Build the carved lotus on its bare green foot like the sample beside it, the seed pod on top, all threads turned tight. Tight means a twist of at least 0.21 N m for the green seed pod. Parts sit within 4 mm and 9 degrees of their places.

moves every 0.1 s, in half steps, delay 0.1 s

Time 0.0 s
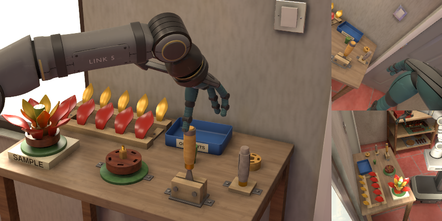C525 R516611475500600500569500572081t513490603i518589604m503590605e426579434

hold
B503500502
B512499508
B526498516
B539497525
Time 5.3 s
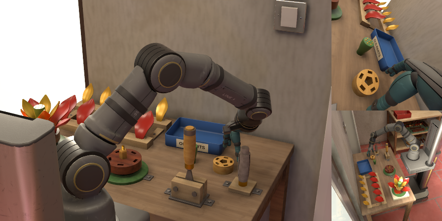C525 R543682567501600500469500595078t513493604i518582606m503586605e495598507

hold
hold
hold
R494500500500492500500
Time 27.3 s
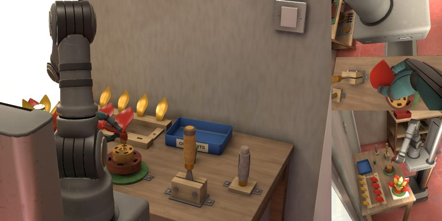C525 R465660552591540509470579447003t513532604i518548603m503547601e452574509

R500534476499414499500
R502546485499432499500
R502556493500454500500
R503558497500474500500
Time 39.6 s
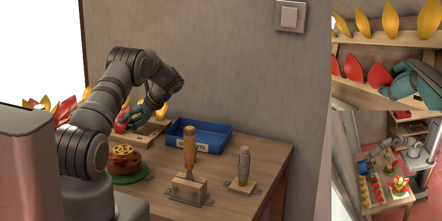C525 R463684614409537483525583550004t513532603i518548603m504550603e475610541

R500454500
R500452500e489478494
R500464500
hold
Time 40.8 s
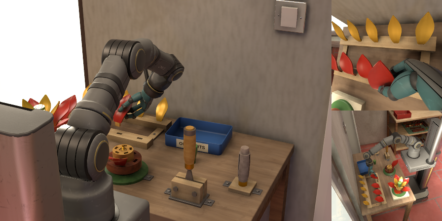C525 R463673614409537482524583550004t512532603i518548603m504549603e473604539

R489428458500432500500
R487438447499416499500
R484450438499408499500
R482460433499406499500
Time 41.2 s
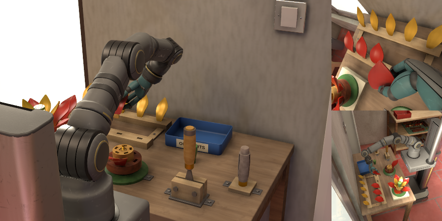C525 R461662607421538453506583556004t512532603i518548603m504549603e473605540

R479470430500406500500
R479476427501406499500
R478484425501406499500
R478486425501406499500
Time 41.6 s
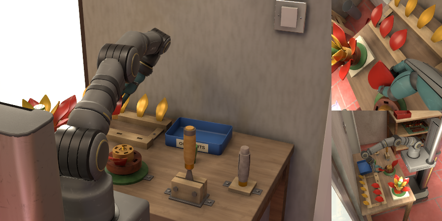C525 R459658595454539421480583553004t512532603i518548603m504549603e470608542

R476492424500404497500
R477496421500404497500
R475502420501404499500
R477506418501406499500
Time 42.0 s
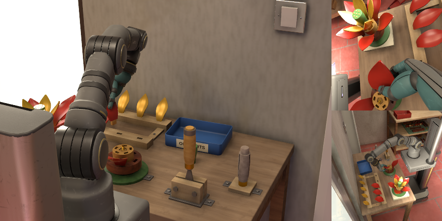C525 R457657583499540408458583537004t512532603i518548603m504549603e463602541

R478514420501406499500
R479520421501406499500
R481530426501408499500
R482538433503416500500
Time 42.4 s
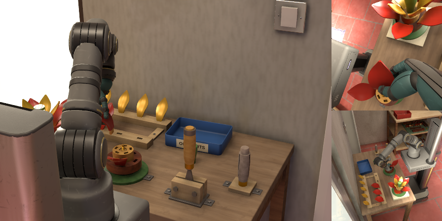C525 R455659571543540419446583513004t512532603i518548603m504549603e456593535

R487552447501436501500
R492560464501458501500
R497562479
R499554490
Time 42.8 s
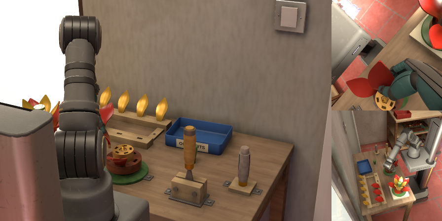C525 R453667563567541439445583495004t512532603i518548603m504549603e451587530

R502536496500498500500
R501520499
hold
hold
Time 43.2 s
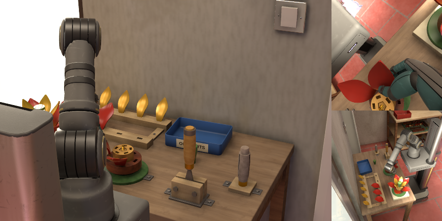C525 R453673563569541440445583493004t512532603i518548603m504549603e451589532

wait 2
R501502499
R501504499e491500502
R501506499
R501508499
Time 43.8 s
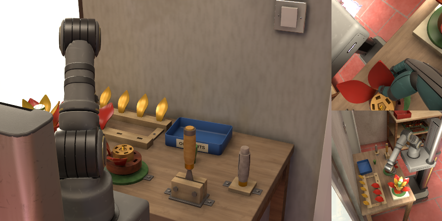C525 R453673563569541440445583493004t512532603i518548603m504549603e451589532

R501510499
R501512499
R501510499
hold
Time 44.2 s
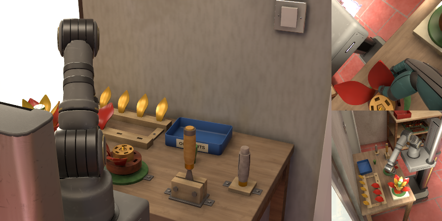C525 R453675562569541440445583493004t512533603i518548603m504549603e450590532

hold
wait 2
R503502500
R503506500
R503510500499500501500
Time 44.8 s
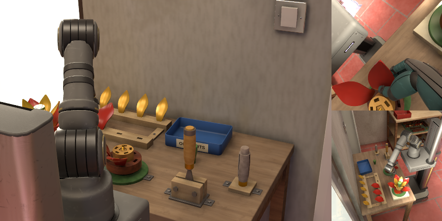C525 R453676562569541440445583493004t512533603i518548603m504549603e450590533

R503514500
R503512500
R503510500
hold
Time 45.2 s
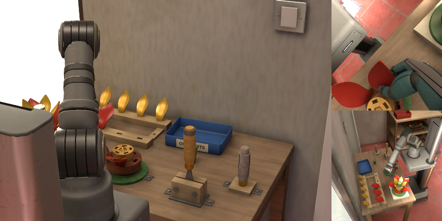C525 R453678563569541440444583493004t512533603i518548603m504549603e450591534

hold
hold
Rt500505499i500497499m500499500
R501498501t500501500i500499500m500499500
Rt500499500i500501500m500501500
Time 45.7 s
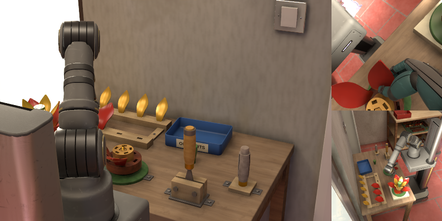C525 R453678563569541440444583493004t512532604i518548603m504549603e450591534

Rt500499500i500502500m500502500
Rt500498500i500502500m500503500
R501498504t500498500i500502500
R499496517m500501500
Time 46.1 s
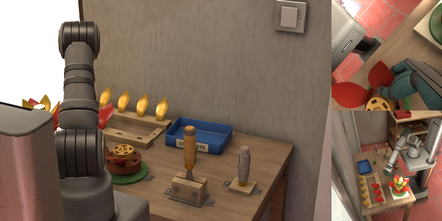C525 R453678563569541440444583493008t512530604i518550604m504551603e450591534

R496492531m500499500
R494488546
R493484555t500496500i500502501m500501501
R492474556t500495500m500503501
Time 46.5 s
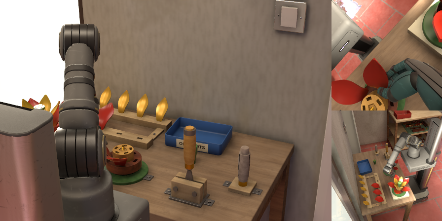C525 R452677568568541440444583493010t512529604i518552604m504551603e449593536

R494466549500502500500i500503501m500504502
R497456535500506500500t500497501i500502501
R502452520500516500500i500502501
R509458513500536500500
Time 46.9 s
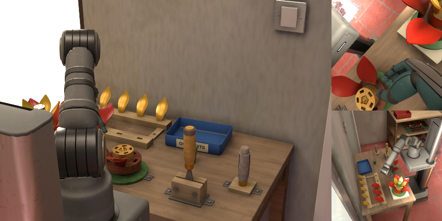C525 R451672575567541438444583494018t512524604i518555605m504555605e449598539

R515468511499556499500t501499500m499501500
R521482516497574500500
R524490524496586498500
R527496532496592498500
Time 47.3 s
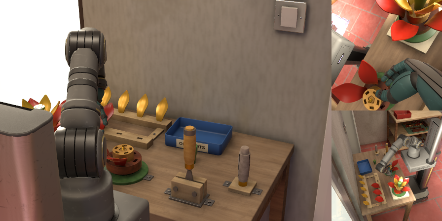C525 R452667577547540422445583509020t513523604i518555605m503555605e452599540

R528498539496594498500
R529502547496596498500
R530504551497596500500
R530506557497596500500
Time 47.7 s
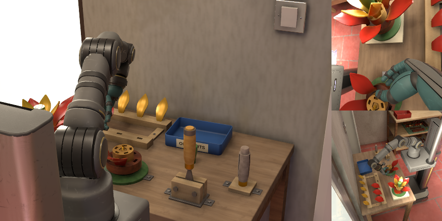C525 R455667582504538408457584533020t513523604i518555605m503556605e459604543

R530508562497594500500
R530512568496594501500
R528514572496594501500
R526516576497596503500
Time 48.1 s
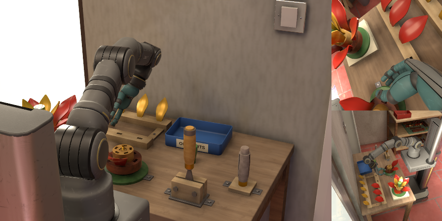C525 R458668592458536417478585548020t513523604i518555605m503556605e467610544

R525518580499596501500
R522522583499596501500
R520528587499594501500
R515532587497586503500
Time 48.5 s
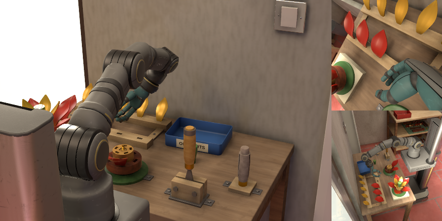C525 R460672606423535447503585552020t513523604i518555605m503556605e473612543

R506538584499576501500
R489546565499552501500
R471548545500530500500
R452544528
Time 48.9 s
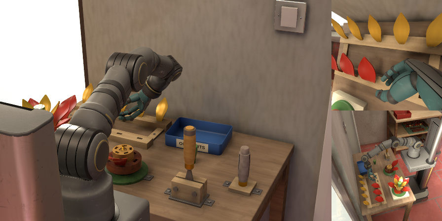C525 R460678619408533479521586546020t513523604i518555605m503556605e474614543

R441534519504504499500
R439524510507502496500
R443516506510500496500
R459508502509500495500
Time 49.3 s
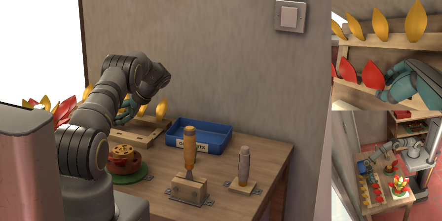C525 R451683622408535483523585547020t513523604i518555605m503556605e471616545

hold
hold
hold
hold
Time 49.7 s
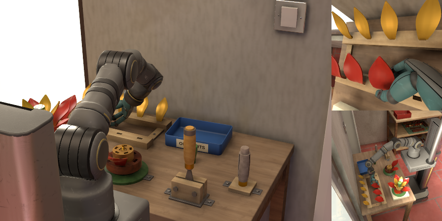C525 R447684622408537484525583550020t513523604i518555605m503556605e469613545

Rt500504500i500498500m500497500
Rt500507499i501495499m500495498
Rt500507499i501495499
Rt501507499i500495499m500495498
Rt501507499i499495499m501495498
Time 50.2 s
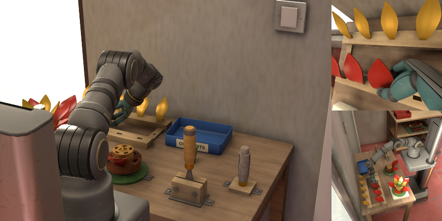C525 R447684622409537484525583550010t513529604i519551605m503551603e469613545

Rt501507499i499495499m501495498
Rt501507498i500495498
Rt501509497i500495498m500495497
hold
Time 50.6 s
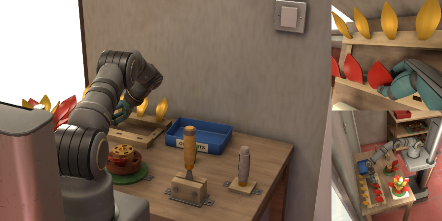C525 R447684622409537484525583550004t514532604i518548604m504549602e469613545

hold
R501484499m500496498
R501468499m500498500
R501454499
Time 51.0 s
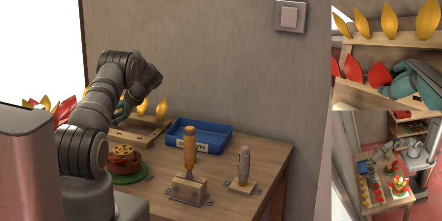C525 R447683623409537484525583550003t514532604i518548604m504548601e469613545

R501450499
R500462500
hold
hold
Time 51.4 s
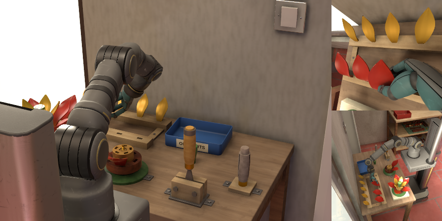C525 R447677622409537484525583550003t514533604i518548604m504548602e468609544

R501496499m500497499
hold
hold
R503480492500496500500
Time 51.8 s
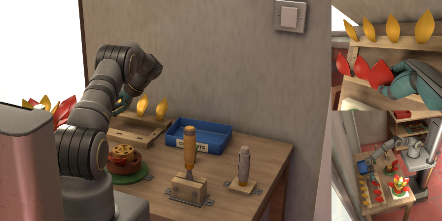C525 R447676622409537484525583550003t514533604i518548604m504548602e468609543

R506462483500490500500
R516446458501472499500
R523444430503452497500
R533450400502430496500
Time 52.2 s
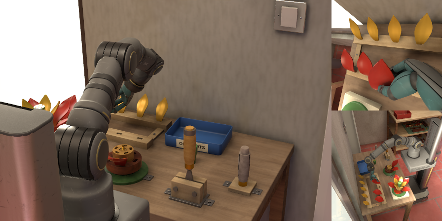C525 R448671619410537477521583552003t514533604i518548604m504548602e468607542

R538460379503418494500
R543472366503410494500e500462476
R543482360504408496500
R540494363504408496500
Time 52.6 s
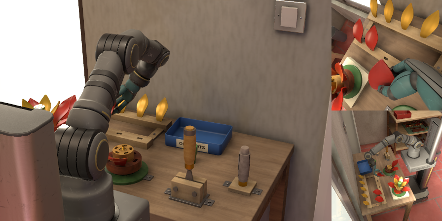C525 R454665600428541444501581558003t514533604i518548604m504548602e470601539

R537504374504414496500
R528518401503432497500
R520532430501452499500
R512542459500472500500
